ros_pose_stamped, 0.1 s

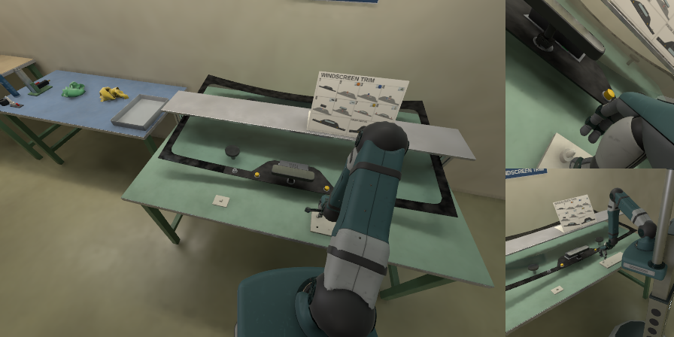R 467 -177 872, 0 0 -100, 90 -43 0, 30, tips 15 24 124, 24 69 125, 6 70 125. Base. Camera 17 169 1749, 64 -3 -77, -5 -100 0
pose: {position: {x: 0.4669, y: -0.1773, z: 0.8720}, orientation: {x: 0.846, y: 0.533, z: 0.001, w: 0.001}}
gripper: {position: 0.0302}
thumb: {thumb_x: 0.0146, thumb_y: 0.0241, thumb_z: 0.1241}
index: {index_x: 0.0238, index_y: 0.0691, index_z: 0.1252}
middle: {middle_x: 0.0063, middle_y: 0.0696, middle_z: 0.1250}
base: {forward: 0.0000, left: 0.0000, turn_left: 0.000}

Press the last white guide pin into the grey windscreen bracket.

pose: {position: {x: 0.4669, y: -0.1773, z: 0.8630}, orientation: {x: 0.846, y: 0.533, z: 0.000, w: 0.001}}
gripper: {position: 0.0306}
thumb: {thumb_x: 0.0147, thumb_y: 0.0242, thumb_z: 0.1241}
index: {index_x: 0.0238, index_y: 0.0692, index_z: 0.1251}
middle: {middle_x: 0.0062, middle_y: 0.0701, middle_z: 0.1251}
base: {forward: 0.0001, left: 0.0000, turn_left: 0.000}
